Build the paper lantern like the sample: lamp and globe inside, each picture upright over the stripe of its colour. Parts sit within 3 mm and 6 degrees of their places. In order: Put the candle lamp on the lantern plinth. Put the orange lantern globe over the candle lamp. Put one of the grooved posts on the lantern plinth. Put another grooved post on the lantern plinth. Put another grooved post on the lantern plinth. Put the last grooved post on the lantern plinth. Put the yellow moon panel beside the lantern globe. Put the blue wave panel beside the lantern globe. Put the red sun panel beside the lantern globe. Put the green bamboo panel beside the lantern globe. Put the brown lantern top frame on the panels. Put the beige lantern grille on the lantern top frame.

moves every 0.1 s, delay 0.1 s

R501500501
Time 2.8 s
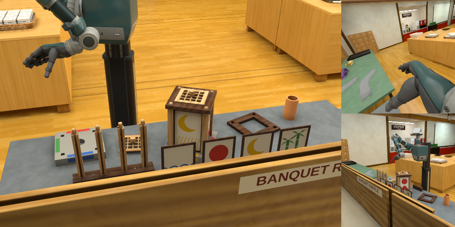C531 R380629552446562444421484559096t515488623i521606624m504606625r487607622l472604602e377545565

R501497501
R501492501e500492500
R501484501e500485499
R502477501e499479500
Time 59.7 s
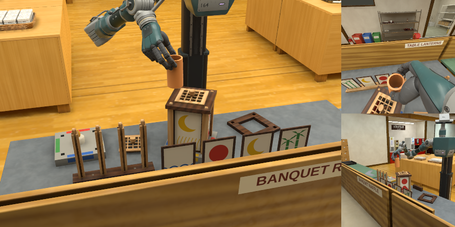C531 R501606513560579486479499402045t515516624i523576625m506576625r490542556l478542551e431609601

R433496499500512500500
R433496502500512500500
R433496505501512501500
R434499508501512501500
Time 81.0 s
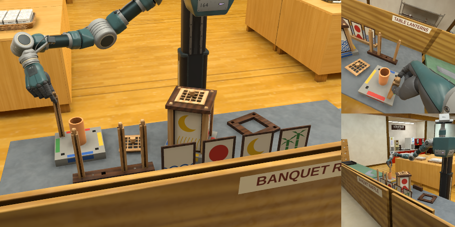C531 R397650533537593502523493403008t516531624i516563626m507545562r490543555l478542551e433615606

Rt500491500i500508500m500499504r500499504l501498502
Rt500489500i500510500m500499506l500499502
Rt499492500i499508500m500501507r500498507l500499504
Rm500500506r500499504l500499503
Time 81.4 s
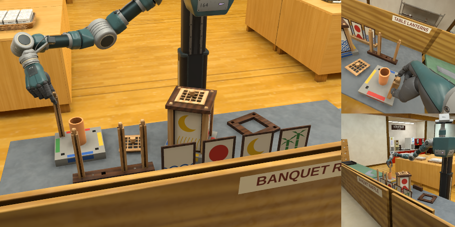C531 R397650533537593502523493403020t516522624i516572626m507544567r490542559l478541553e433615607

Rm500500506r500500502l501497504
Rr500500502l501498503
Rl501500504
hold
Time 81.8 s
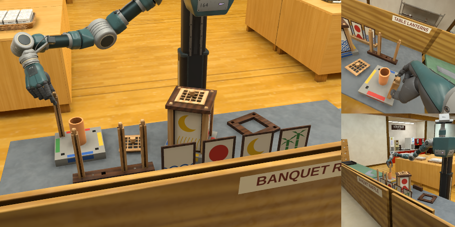C531 R397650533537593502523493403023t515520624i515574626m507544574r490541563l479538557e433615607

Rr500500502l500500502
Rl500500501
hold
Rr500499501
hold
R501496501
R500492501
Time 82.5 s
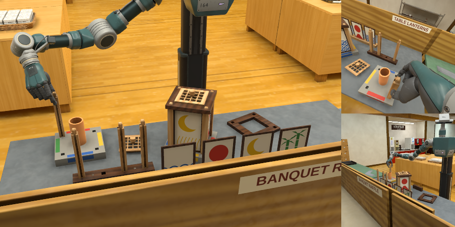C531 R397650533537593502523493403024t515520624i515574626m507544574r490540566l479539560e433615607

R498484501
R496475501
R495468500t500499500
R497465499
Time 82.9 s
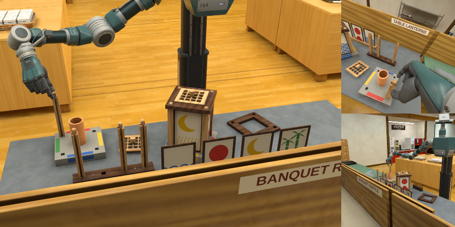C531 R395642533537593502523493403024t515520624i515574626m507544574r490540566l479539560e431613606

R503469494500500499500
R512477488501500498500
R523489481501501497500
R532498476501501496500
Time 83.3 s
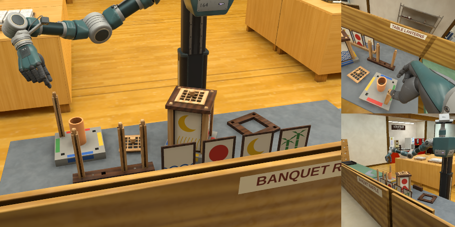C531 R397630529539592503523493403024t515519624i515574626m507544574r490540566l479539560e429608603

R539504472501501495500
R541506470501501495500
R542507470501501495500
R542506470501501495500
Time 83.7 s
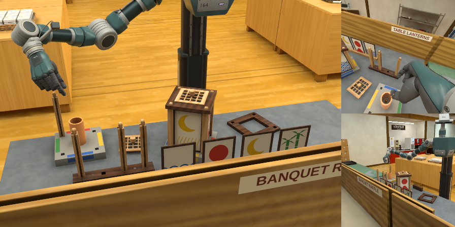C531 R414632516545589504522494403024t515519624i515574626m507544574r490540566l479539560e435613597

R541506470501501495500
R541506470501501495500
R542506470501501495500
R542506470500501495500
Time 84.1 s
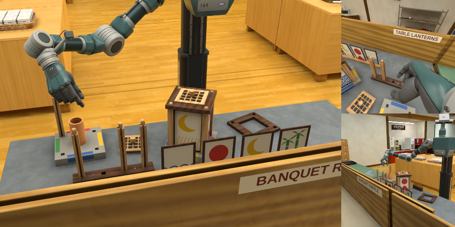C531 R431635502552585506520495402024t515519624i515574626m507544574r490540566l479539560e442616589

R541506471500501495500
R540506472501501496500
R536506475501500496500
R530508481500500497500
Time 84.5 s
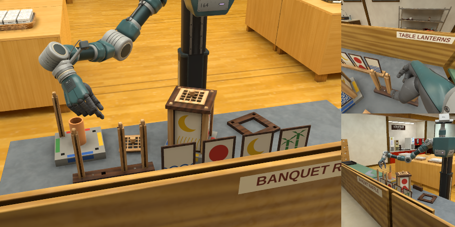C531 R449638489558581507519495402024t515519624i515574626m507544574r490540566l479539560e451618581

R522509488500501498500
R513509496
R506506500
R502503502499500500500
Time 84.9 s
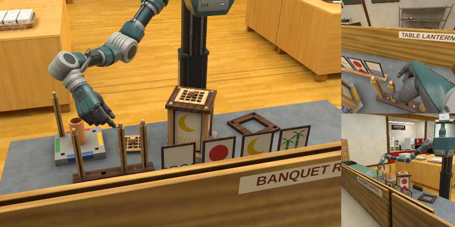C531 R456642484560579507518495402024t515519624i515574626m507544574r490540566l479539560e456619576

hold
hold
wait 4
R503503502
R506508502t500501500i500499500
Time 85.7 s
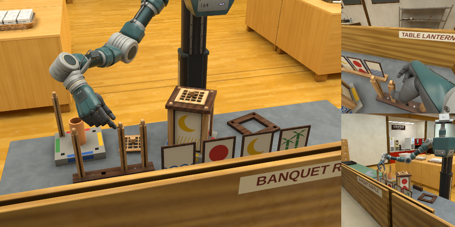C531 R456643484560579507518494402024t515519624i515574626m507544574r490540566l479539560e456619577

R509513503
R510514503t500503500i500496500
R509513503t500505500i500494500
R507510502500500500500t500505500i500494500
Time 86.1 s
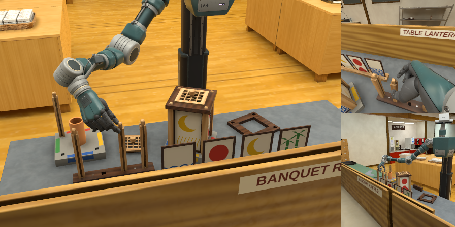C531 R459648484560579507518494402023t515520624i515573626m507544574r490540566l479539560e458622578

R504505502t500505500i500494500
Rt500504500i500494500
Rt500504500i500494500
Rt500504500i501493500
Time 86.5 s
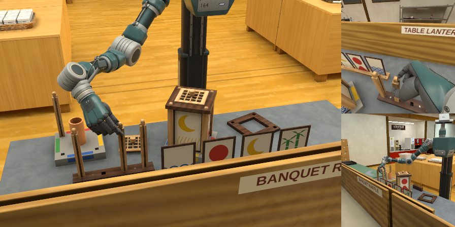C531 R461651484561579507518494402013t515526624i515565626m507544574r490540566l479539560e459623579

Rt500504500i501493500
Rt500505500i501493500
Rt501510497i502489496m500500499r500500499l500500499
Rt502520493i504480491m500500497r500500497l500500497
